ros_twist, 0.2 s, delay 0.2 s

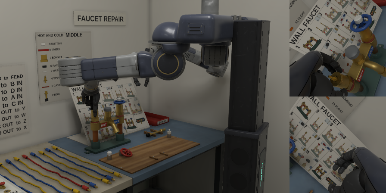R 491 -303 1092, 0 0 -100, 100 -5 0, 30, tips 15 24 124, 24 69 126, 6 69 125, -10 40 66, -21 39 60. L 558 -7 1000, 0 0 -100, -67 74 0, 35, tips 15 -21 124, 23 -72 125, 6 -72 125, -10 -40 65, -21 -39 58. Base. Camera -394 1158 1380, 50 -84 -20, -86 -51 0

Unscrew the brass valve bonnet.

right_twist: {linear: {x: 0.000, y: 0.000, z: 0.000}, angular: {x: 0.00, y: 0.00, z: 0.00}}
right_gripper: {position: 0.030}
right_thumb: {thumb_x: 0.000, thumb_y: 0.000, thumb_z: 0.000}
right_index: {index_x: 0.000, index_y: 0.000, index_z: 0.000}
right_middle: {middle_x: 0.000, middle_y: 0.000, middle_z: 0.000}
right_ring: {ring_x: 0.000, ring_y: 0.000, ring_z: 0.000}
right_little: {little_x: 0.000, little_y: 0.000, little_z: 0.000}
left_twist: {linear: {x: 0.003, y: -0.002, z: 0.004}, angular: {x: 0.01, y: -0.01, z: -1.51}}
left_gripper: {position: 0.035}
left_thumb: {thumb_x: 0.000, thumb_y: 0.000, thumb_z: 0.000}
left_index: {index_x: 0.000, index_y: 0.000, index_z: 0.000}
left_middle: {middle_x: 0.000, middle_y: 0.000, middle_z: 0.000}
left_ring: {ring_x: 0.000, ring_y: 0.000, ring_z: 0.000}
left_little: {little_x: 0.000, little_y: 0.000, little_z: 0.000}
cmd_vel: {linear: {x: 0.000, y: 0.000}, angular: {z: 0.00}}
